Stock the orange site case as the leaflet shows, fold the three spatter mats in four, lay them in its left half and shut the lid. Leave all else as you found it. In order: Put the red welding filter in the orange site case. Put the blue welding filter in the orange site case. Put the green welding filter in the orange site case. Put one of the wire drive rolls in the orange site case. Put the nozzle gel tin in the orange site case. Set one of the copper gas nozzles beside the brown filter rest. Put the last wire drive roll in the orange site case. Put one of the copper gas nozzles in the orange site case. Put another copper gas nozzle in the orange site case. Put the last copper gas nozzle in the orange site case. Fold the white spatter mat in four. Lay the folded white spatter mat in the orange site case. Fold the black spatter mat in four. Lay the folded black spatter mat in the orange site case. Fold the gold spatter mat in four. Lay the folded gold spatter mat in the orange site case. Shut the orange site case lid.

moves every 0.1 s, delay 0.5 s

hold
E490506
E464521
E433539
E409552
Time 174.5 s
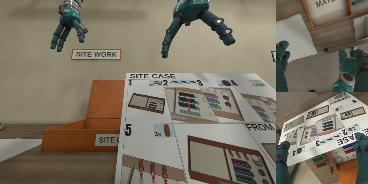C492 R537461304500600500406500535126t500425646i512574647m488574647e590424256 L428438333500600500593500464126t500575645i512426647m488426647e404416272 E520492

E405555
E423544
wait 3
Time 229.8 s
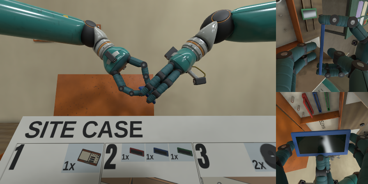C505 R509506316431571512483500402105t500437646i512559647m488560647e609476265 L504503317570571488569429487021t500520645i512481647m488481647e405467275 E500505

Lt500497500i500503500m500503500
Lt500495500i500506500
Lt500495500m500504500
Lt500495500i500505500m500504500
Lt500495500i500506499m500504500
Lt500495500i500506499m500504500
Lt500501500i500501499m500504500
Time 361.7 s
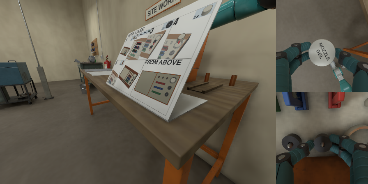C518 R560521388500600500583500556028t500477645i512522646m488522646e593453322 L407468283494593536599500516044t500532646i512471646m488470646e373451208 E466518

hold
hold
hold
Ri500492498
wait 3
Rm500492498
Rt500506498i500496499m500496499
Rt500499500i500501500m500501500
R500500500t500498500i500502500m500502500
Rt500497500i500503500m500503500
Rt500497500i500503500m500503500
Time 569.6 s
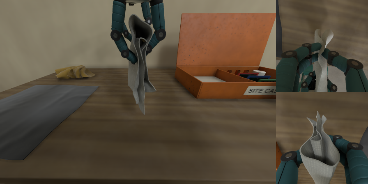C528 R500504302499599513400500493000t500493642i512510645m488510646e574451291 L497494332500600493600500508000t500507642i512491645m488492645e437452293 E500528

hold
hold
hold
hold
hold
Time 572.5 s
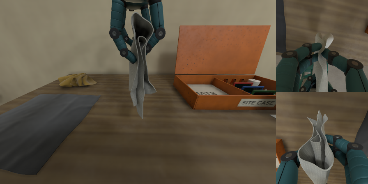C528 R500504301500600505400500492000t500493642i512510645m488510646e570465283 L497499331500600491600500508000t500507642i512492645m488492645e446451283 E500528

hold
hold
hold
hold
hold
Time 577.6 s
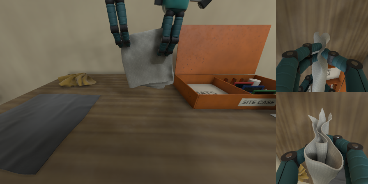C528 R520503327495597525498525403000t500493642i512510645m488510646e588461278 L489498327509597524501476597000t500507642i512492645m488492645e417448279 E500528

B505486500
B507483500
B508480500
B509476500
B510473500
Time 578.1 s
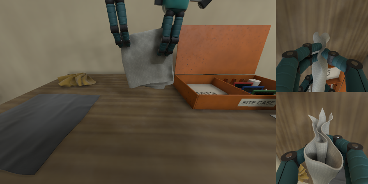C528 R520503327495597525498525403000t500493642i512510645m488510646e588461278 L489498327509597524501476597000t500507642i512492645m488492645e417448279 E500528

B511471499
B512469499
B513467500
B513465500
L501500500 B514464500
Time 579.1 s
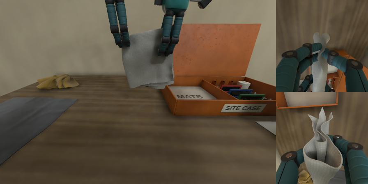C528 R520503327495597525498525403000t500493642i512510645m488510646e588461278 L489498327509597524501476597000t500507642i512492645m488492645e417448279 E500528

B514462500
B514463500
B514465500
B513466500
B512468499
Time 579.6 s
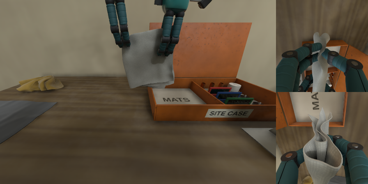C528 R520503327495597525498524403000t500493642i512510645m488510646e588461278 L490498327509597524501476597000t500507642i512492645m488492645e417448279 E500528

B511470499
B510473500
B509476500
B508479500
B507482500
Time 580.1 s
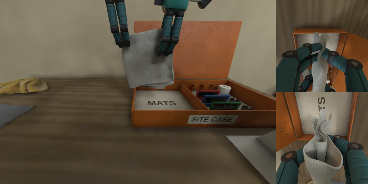C528 R520504327495597525498524403000t500493642i512510645m488510646e587461278 L490498327509597524501476597000t500507642i512492645m488492645e417448279 E500528

B506486500
B505489500
B503492500
hold
hold
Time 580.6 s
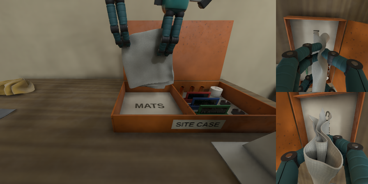C528 R520504327495597525498524403000t500493642i512510645m488510646e587461278 L490498327509597524501476597000t500507642i512492645m488492645e417448279 E500528

hold
R499500500
hold
hold
hold
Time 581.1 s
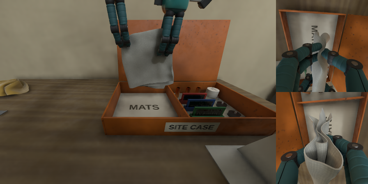C528 R520504327494597524498524403000t500493642i512510645m488510646e587461278 L490498327509597524501476597000t500507642i512492645m488492645e417448279 E500528

hold
hold
hold
hold
hold
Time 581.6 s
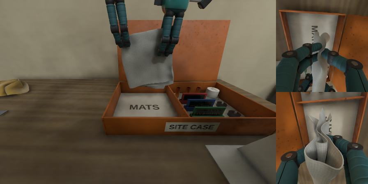C528 R520504327495597525498525403000t500493642i512510645m488510646e587461278 L490498327509597524501476597000t500507642i512492645m488492645e417448279 E500528

hold
hold
hold
hold
R500500500
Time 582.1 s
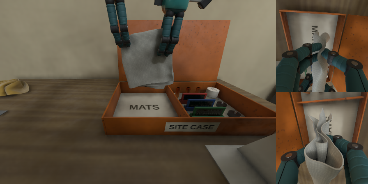C528 R520504327495597525498525403000t500493642i512510645m488510646e587461278 L490498327509597524501476597000t500507642i512492645m488492645e417448279 E500528

hold
hold
hold
hold
hold
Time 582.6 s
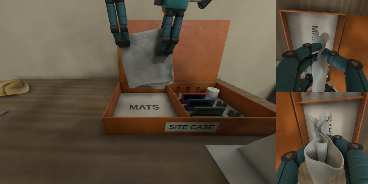C528 R520504327495597525498525403000t500493642i512510645m488510646e587461278 L490498327509597524501476597000t500507642i512492645m488492645e417448279 E500528

Re501492499
Re502480497
Re502474496
Re501473496
Re500474496
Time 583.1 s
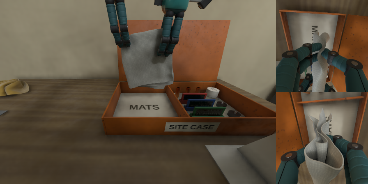C528 R520504327495597525498525403000t500493642i512510645m488510646e587461278 L490498327509597524501476597000t500507642i512492645m488492645e417448279 E500528

Re498473495
R501499500e497474494
Re496476494
hold
hold
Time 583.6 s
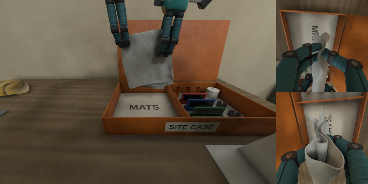C528 R520504327495597525498525403000t500493642i512510645m488510646e588452277 L490498327509597524501476597000t500507642i512492645m488492645e417448279 E500528

hold
hold
hold
hold
hold
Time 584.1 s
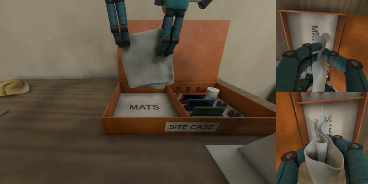C528 R520504327495597524498524403000t500493642i512510645m488510646e587440274 L490498327509597524501476597000t500507642i512492645m488492645e417448279 E500528

hold
hold
R500501503501500500500 L500501503
R499502507 L499502508501500500500
R499503511501500500500 L499504512502500500500
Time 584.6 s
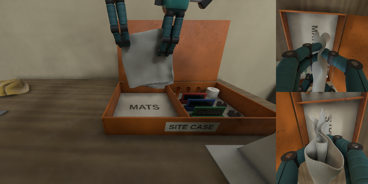C528 R520504327494597524498524403000t500493642i512510645m488510646e587440274 L490497327509597524501476597000t500507642i512492645m488492645e417448279 E500528

R499504514502500500500 L499505515502500500500
R499504515503500500500 L499505516502500500500
R499505515e493502503 L499505517503500500500
R499504516502500500500 L499505517503500500500
R499504516503500500500 L499505516503500500500
R499505515503500500500 L499505516503500500500
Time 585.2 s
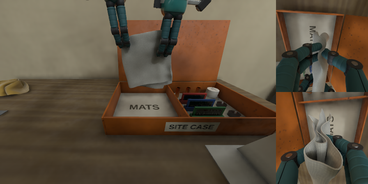C528 R520504330494597526498525403000t500493642i512510645m488510646e586441275 L489498330509596525501474597000t500507642i512492645m488492645e418449280 E500528

R499504515 L499505517
R499504515502500500500 L499505517502500500500
R499505515503500500500 L499506516503500500500
R499505515503500500500 L499507515503500500500
R499506514502500500500 L499509514503500500500
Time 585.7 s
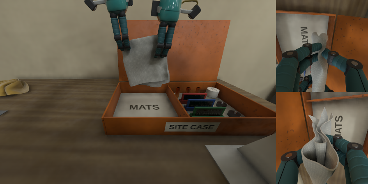C528 R519506337494596529498529404000t500493642i512510645m488510646e582443277 L489501339509595529501471596000t500507642i512492645m488492645e420451281 E500528

R499508512502500500500 L499512512
R499510511502500500500 L500514510502500500500
R500512510502500500500 L500514509502499500500
R501513509502500500500 L500514509502499500500
R500513508502500500500 L500514510502500500500
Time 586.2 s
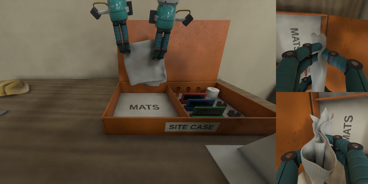C528 R519510347495594533498533406000t500493642i512510645m488510646e578446279 L488504348509594533502466594000t500507642i512492645m488492645e424454282 E500528

R500512509502500500500e495505502 L500515510502500500500
R500513509502500500500 L500515508
R500513509502500500500 L500515505501500500500
R500514506 L500516502
R500514504501500500500 L500517498501500500500
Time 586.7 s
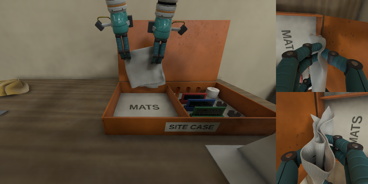C528 R519515352495593536498536407000t500493642i512510645m488510646e575451281 L488511354509593537501463593000t500506642i512492645m488492645e426458283 E500528

R500514501 L500516494
R500515498501500501500 L499515492
R500514495 L499514490
R500514493 L500512488
R500513491 L500510487
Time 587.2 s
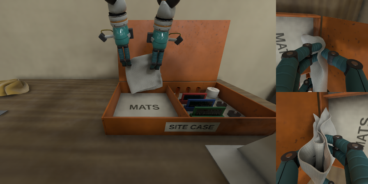C528 R519523357495592538498538408000t500493642i512510645m488510646e573455282 L488520358509592538501461592000t500506642i512492645m488492645e428463284 E500528

R501513490 L500511486
R501511489 L500511486
R500511488 L500511485499500500500
R500511487e503499499 L500511486t500482490
R500511488 L500511486
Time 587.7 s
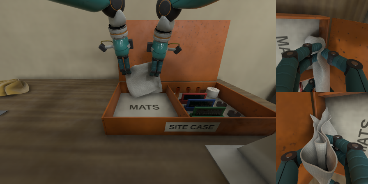C528 R519530356494592540498540408000t500493642i512510645m488510646e574459282 L488527353509592539501461592000t500506642i512492645m488493645e424466283 E500528

R500510488 L500511487
R500512487 L500512487
R500511488 L500512487i500516492
R500510489 L500511487
R500511488 L500512486
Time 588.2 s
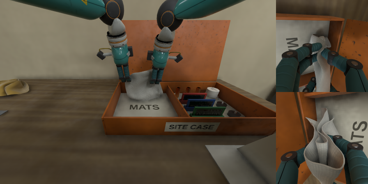C528 R519537349494592540498540408000t500493642i512510645m488510646e577460282 L488534345509592539501461592000t500506642i512492645m488492645e420469282 E500528

R500511488 L500511487
R500511488499500499500 L500512487
R500511488 L500512486
R500511488500500500500 L500512486
R501510487 L500511487
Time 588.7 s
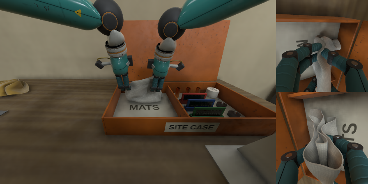C528 R519543343494592540498540408000t500493642i512510645m488510646e579462281 L488540338510592539501461592000t500506642i512492645m488492645e417471281 E500528

R501509487501500500500 L500512487501500500500
R500509487 L500512487e497503499
R500510487 L500511487
R500510487 L500511487
R500508489 L499510488500500501500
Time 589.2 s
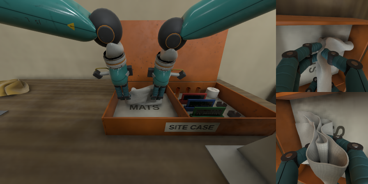C528 R519548337495592539498539408000t500493642i512510645m488510646e581464281 L488546331510592539501461592000t500506642i512492645m488492645e415475280 E500528

R500507490501500500500 L499509490
R500505492 L500506492
R500504494 L500505495
R500502498 L500503498
hold
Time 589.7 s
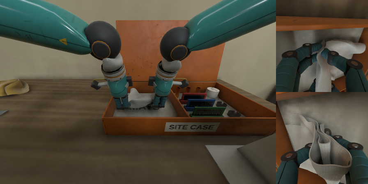C528 R519554329495591540498540409000t500493642i512510645m488510646e583466280 L488552324510591540501460592000t500506642i512492645m488492645e413477279 E500528

R500500500
hold
Rm500483492 L500500500501500500500
R500501500t500510495i500489495m500489495 L500502500t500488494i500511495m500510495
R500502500t500499500i500498499m500499499 L500504501t500501500i500500499m500500499
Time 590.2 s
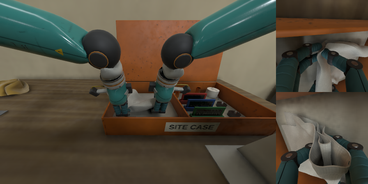C528 R519556326495591541498541409000t500493642i512510645m488510646e583468280 L488555320509591540502460592000t500506642i512492645m488492645e413479279 E500528

R500501498t500482503i500514501m500514501 Lt500517503i500485502m500485502
R500500497t500471503i500525501m500525501 L500502501t500521503i500482501m500482501
R500500498t500470502i500526500m500525500 L500501501t500519502i500483501m500483501
R500500499t500485501i500515500m500514500 Lt500508501i500493501m500492501
Rt500496500i500510501m500507500 Li500498500m500498500
Ri500508501m500505500 Lt500499500
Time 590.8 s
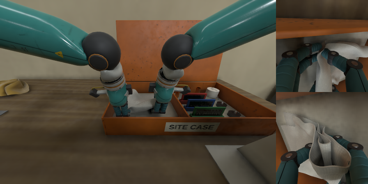C528 R519557326495591541498541409001t500493642i512510646m488510646e583468280 L488556320509591541502459591000t500507642i512491645m488492645e413480279 E500528

Ri500510501m500506500 L500499500m500501500
R500498497m500507501 L500496499i500498501
R500494494t500499500i500512501m500507501 L500491498
R500488492i500511501 L500485497
R501483490i500504501m500499500 L500482496
R501481490i500496500m500497500 L500481496
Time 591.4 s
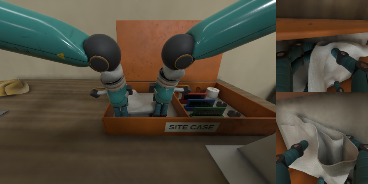C528 R519556325495591541498541409050t500464645i512530645m488532646e584468280 L488557321509591541502459591035t500527646i512476646m488474646e413480279 E500528

R500482490i500494500e503484498 L500481495t500501500i500499500m500499500
R500482490 L498481495
R500482490i500497500 L498481495t500502500m500498500
R501482490 L498481495e496485500
R502482492 L498481495t500502500i500498500m500498500
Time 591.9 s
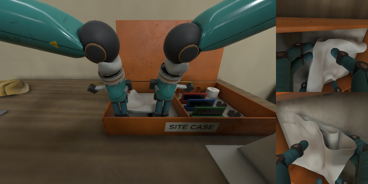C528 R519553322495591541498541409059t500463645i512542647m488539647e585464279 L488552319509591541502459591035t500527645i512474647m488475647e412477279 E500528

R503482495 L496481497
R506481498 L495481498t500502500m500498500
R507481499 L494481499t500501500
R508481499 L495482500t500501500i500499500
R508481500 L495481500t500501500m500499500
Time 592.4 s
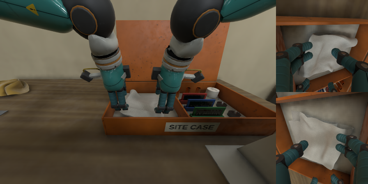C528 R519541316495591542498541409056t500463645i512536647m488536647e588457278 L487541316509591541501459591038t500528645i512473647m488473647e410471278 E500528

R508481501 L494481500i500498500m500499500
R508481500 L494481500t500501500m500499500
R508482500 L494482500t500501500m500498500
R507483500 L495484500t500501500m500499500
R506486500 L495487500
